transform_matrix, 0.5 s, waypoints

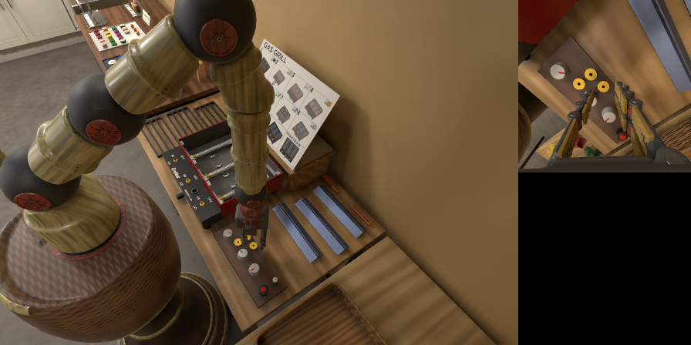R 363 -241 78, 1 -1 -100, 63 -77 1, 40. Base. Camera 79 -542 946, 45 43 -78, 69 -72 0
matrix: 0.775 0.632 0.006 0.363 0.632 -0.775 -0.005 -0.241 0.001 0.008 -1.000 0.078; gripper: 0.040
base: 0.000 0.000 0.000

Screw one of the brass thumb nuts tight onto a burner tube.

matrix: 0.774 0.633 0.006 0.365 0.633 -0.774 -0.005 -0.239 0.002 0.007 -1.000 0.078
